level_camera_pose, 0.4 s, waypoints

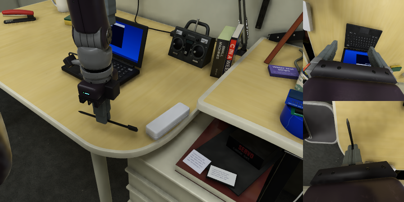R -113 427 469, -1 100 1, 39 -1 92, 5. L -146 248 690, 0 100 0, -79 0 61, 94. Camera 482, 1 62 78, 100 -2 0
R472607367499600501539499592005 L464562422500600500421500561094

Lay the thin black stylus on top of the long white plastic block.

R486601369500600500497500600001
